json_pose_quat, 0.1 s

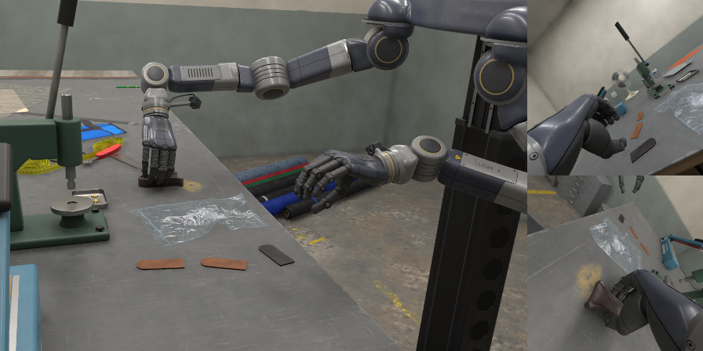R 643 -230 21, 14 0 -99, -5 100 0, 32, tips 15 22 124, 21 68 125, 4 69 125, -12 66 122, -27 67 109. L 453 171 104, 71 0 -71, -71 0 -71, 34, tips 15 -22 125, 21 -71 125, 4 -71 125, -12 -72 122, -28 -74 109. Camera 888 1002 463, -36 -87 -32, -93 36 6
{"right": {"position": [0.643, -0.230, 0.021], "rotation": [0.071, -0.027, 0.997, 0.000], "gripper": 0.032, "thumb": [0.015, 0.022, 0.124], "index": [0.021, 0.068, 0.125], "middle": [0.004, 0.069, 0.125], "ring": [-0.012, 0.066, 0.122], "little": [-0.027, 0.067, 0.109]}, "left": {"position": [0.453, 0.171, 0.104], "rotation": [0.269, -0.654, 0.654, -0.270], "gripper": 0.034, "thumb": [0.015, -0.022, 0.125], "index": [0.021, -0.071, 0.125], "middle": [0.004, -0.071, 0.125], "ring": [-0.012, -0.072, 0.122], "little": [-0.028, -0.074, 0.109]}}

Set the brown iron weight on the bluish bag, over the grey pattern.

{"right": {"position": [0.643, -0.230, 0.025], "gripper": 0.016, "thumb": [0.018, 0.058, 0.111], "index": [0.020, 0.051, 0.120], "middle": [0.004, 0.060, 0.122], "ring": [-0.012, 0.061, 0.121]}, "left": {"thumb": [0.015, -0.023, 0.125], "index": [0.021, -0.072, 0.126]}}
